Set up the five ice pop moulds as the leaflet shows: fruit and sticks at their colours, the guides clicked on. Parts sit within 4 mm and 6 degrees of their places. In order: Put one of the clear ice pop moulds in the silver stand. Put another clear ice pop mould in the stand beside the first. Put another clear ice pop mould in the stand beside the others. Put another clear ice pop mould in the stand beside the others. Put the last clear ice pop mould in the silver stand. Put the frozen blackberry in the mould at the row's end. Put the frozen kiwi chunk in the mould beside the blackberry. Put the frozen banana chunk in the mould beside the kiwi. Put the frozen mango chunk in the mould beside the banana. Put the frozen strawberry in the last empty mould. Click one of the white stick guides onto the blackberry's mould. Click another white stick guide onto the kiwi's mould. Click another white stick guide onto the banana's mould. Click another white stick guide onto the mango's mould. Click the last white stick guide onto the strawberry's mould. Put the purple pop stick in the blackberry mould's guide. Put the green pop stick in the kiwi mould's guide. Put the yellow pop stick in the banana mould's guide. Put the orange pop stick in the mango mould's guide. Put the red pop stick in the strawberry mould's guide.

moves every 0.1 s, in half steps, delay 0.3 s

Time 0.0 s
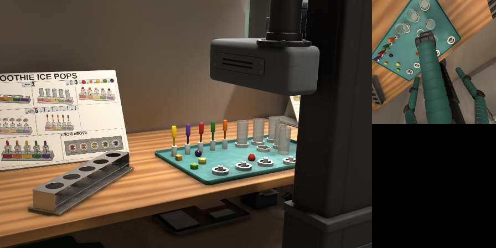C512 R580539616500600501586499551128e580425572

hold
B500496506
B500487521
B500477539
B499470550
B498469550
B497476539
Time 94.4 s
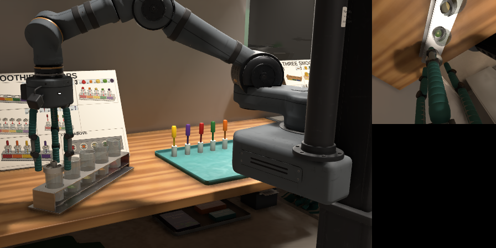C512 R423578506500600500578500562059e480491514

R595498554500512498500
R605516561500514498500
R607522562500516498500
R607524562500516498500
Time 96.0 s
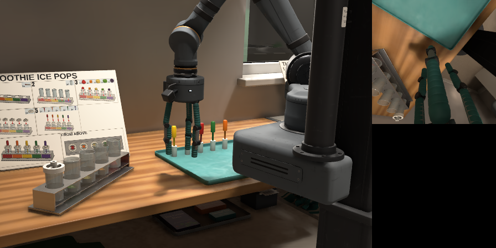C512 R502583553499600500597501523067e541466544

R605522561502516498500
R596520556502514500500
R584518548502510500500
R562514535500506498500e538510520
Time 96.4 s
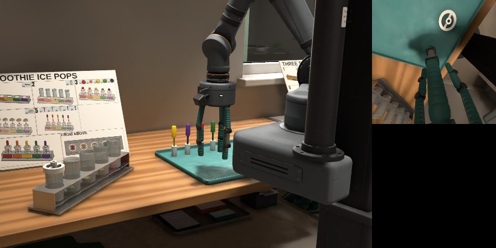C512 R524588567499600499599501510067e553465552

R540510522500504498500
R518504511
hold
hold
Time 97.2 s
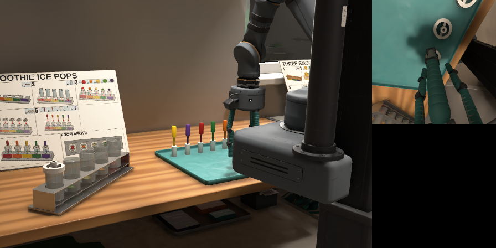C512 R545593579500600500600500502067e565468559

R496538501
R498536500502500500469
R500520500
R502506500
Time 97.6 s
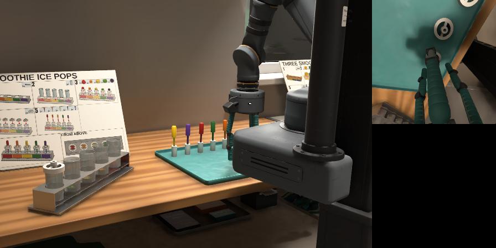C512 R545595579500600500600500501067e562470561

hold
hold
hold
hold
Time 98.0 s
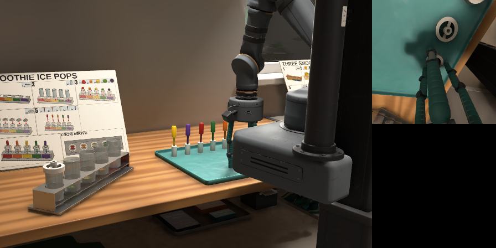C512 R544601579500600500600500501059e559473563

hold
R500496500
R498482500
R496462499
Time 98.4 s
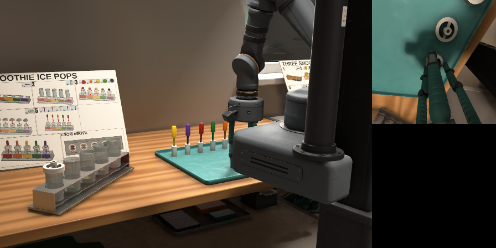C512 R545601579500600500600500502048e559473563

R491434495
R480412489498500500500
R456406480498496500500
R431414470498490498500
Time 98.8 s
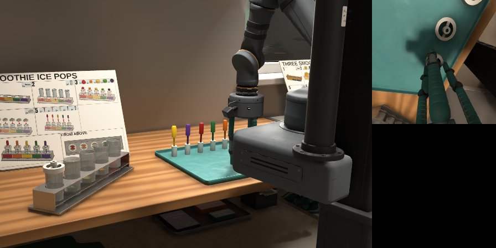C512 R544597579500600501600500502048e562470561

R407438460498484498500
R393466452498482498500
R386482447500480498500
R386490447500480500500
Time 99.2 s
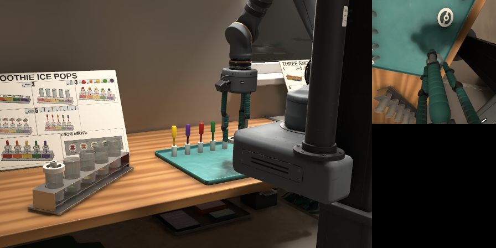C512 R535578575499600501600501505047e567461550

R384494447500478502500
R385494449498478502500
R387494449499476504500
R387494449500476510500e439520483
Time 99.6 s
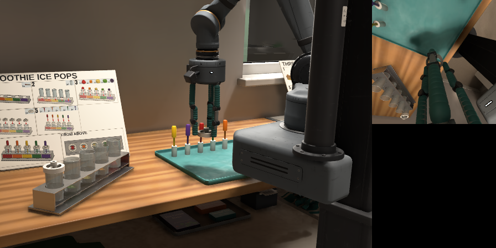C512 R512572564501600500598499519047e553461546

R385492449499478518500e455518483
R384492447498478527500
R383492450499478531500
R381492450499480533500
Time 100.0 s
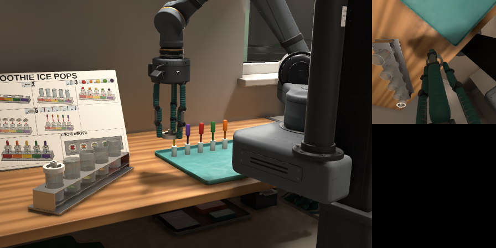C512 R487571552499600500593501536047e536465543

R383490450499480533500
R383492450501482530500
R392498454500486526500
R407504460501490522500
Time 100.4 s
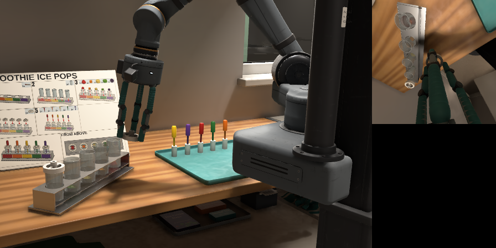C512 R461569540480598497584519551047e527468539

R435510474502492516500
R461514486
R483510497
hold
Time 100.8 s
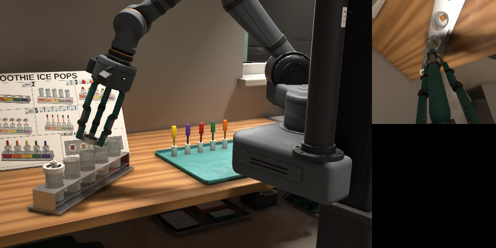C512 R438569530463593494573533560047e517472535

hold
hold
R498512486498502500500
R496524474498504500500
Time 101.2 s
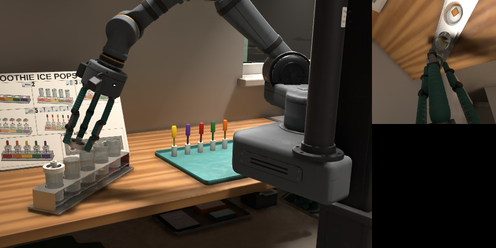C512 R433571528460591494571535561047e514475534

R498526476
R501522484
R501516492
R498510498
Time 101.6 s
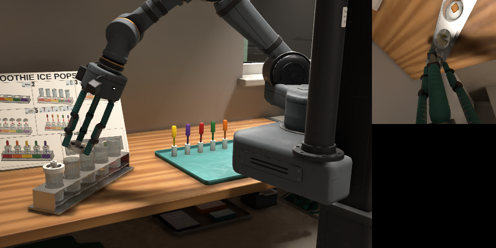C512 R433573525460591494572536560047e513475532

R492504499
R490502498
R490504500500500498500
R492504499501500494500
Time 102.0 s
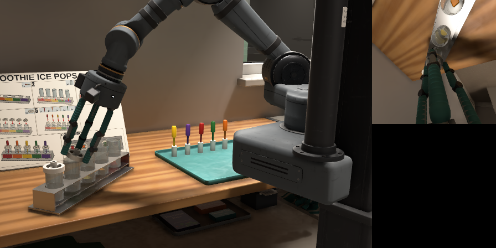C512 R433577523460591494572536560047e511477531

R494504499503500483500
R496504499504500473500
R494504499505500465500
R494504499507500465500
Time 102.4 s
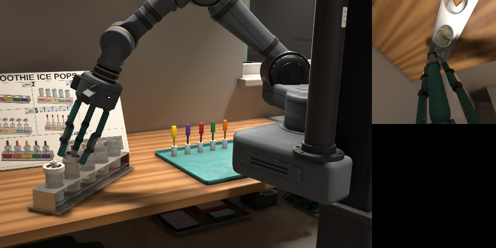C512 R431578522461592494572535560047e508478531

R496504499507500465500
R498502498505500467500
R498502500505500479500
R500504500
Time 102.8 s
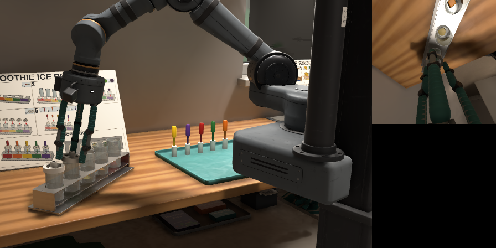C512 R430578522484599497578514561047e495482527

hold
hold
hold
hold
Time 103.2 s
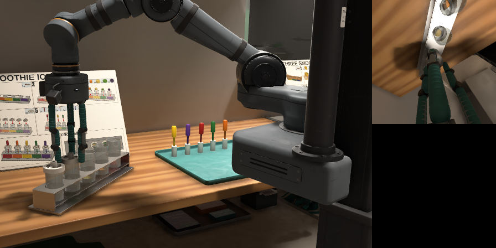C512 R429579522500600500579499561047e485487524

R500508500
R500516500
R500520500
R500526500
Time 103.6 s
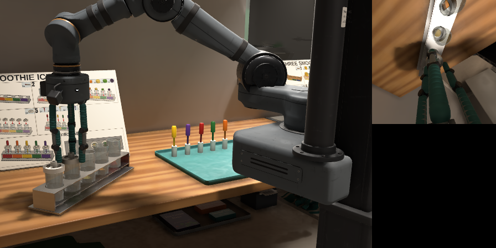C512 R429579522500600500579500561047e485487524

R502528500
R500526500
R500516500
R500504500498500498511
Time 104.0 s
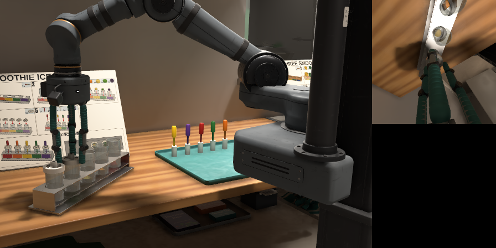C512 R429580522499600501580500561047e485488524

R500502500
hold
hold
R500496500
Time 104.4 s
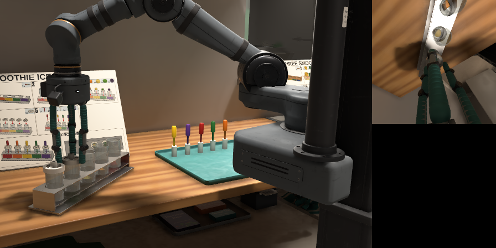C512 R429580522500600500579500561048e485487524

R502480500
R507462503500500500508
R528448514500502500500
R555448528500504500500
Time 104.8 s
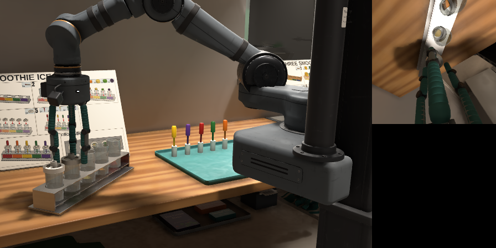C512 R430580522500600500579500561059e485487524

R586472543500508500500e574456535
R605502552500512498500e588464543
R616518557500514498500
R616520557500516498500
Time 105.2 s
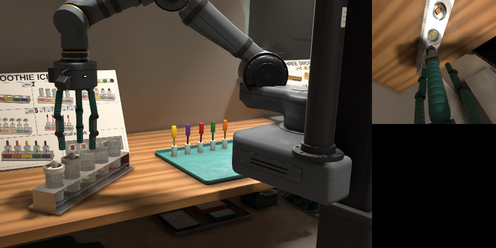C512 R436570525499600500580501560067e493480526

R616522555500516498500
R616522557500518498500
R614522557500518498500
R614522557500518498500
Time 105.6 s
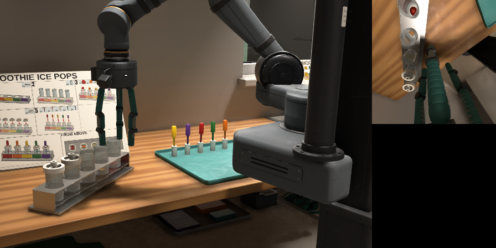C512 R459572537499600500586501551067e512472535

R614522557500518498500
R614522555500520498500
R614522555500520498500
R616522557500518498500
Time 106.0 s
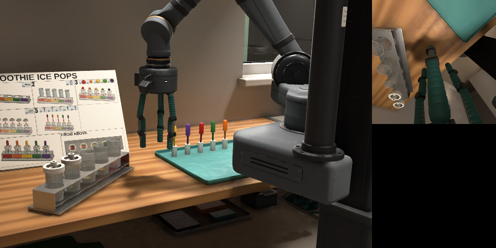C512 R484577550499600500592501540067e530466542

R616522557500518498500
R614522557500518498500
R614522557500518498500
R614522555500516498500
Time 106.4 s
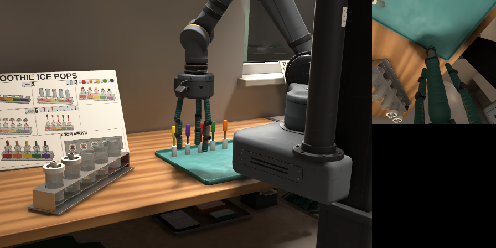C512 R509582563499600500597501526067e546464548

R614522555500516498500e565510530
R612522555502514498500
R605520552502512500500
R592518546502510500500
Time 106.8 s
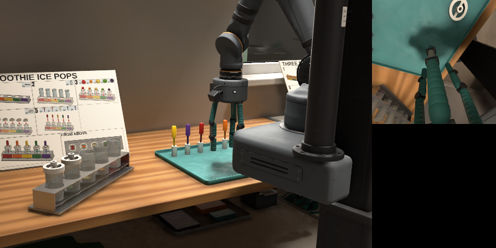C512 R531587574499600500599501514067e559464556

R568514534502506498500
R544508523502504498500
R520504511
hold
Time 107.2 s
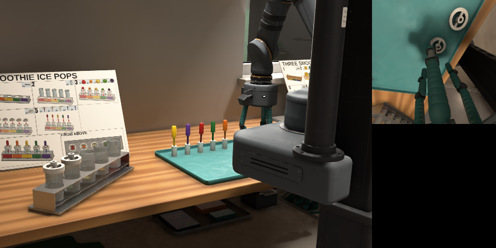C512 R555591585499600499600501504067e573467563

R500500500
hold
R500502500
R498516500
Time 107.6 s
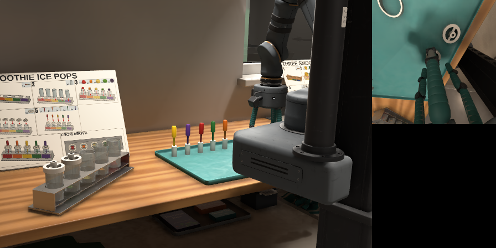C512 R563593590500600500600500502067e576468565

R498532500
R498538500
R500534500500500500469
R500520500
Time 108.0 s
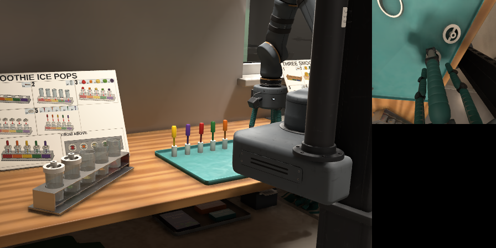C512 R563594590500600500600500502067e575468566

R500506500
hold
hold
hold
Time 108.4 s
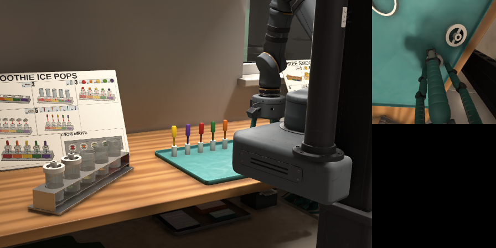C512 R563601590500600500600500502060e573473571

hold
hold
R500498500
R498480500
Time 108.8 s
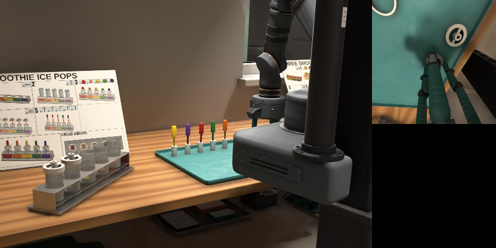C512 R563601590500600500600500502048e573473571

R496456499
R487426496
R472404492500498500500
R443404483498494500500
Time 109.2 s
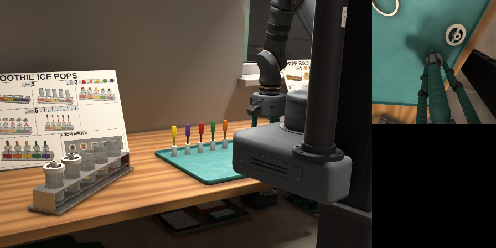C512 R563600590500600500600500502048e573472569

R415418473498488498500
R393448464498484498500
R378472460498482500500
R372488459498480500500
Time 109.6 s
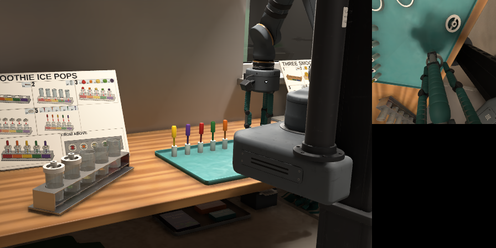C512 R556581588499600501600501504047e576462556

R372492459498480500500
R372494459500480502500e425514500
R374494459500478502500
R374494459498478502500
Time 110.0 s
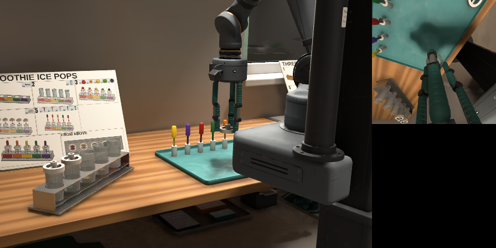C512 R528573578501600500598499519047e564460551

R372494459497478505500
R372494457489476508500
R374494457481478511500
R372494457476480514500
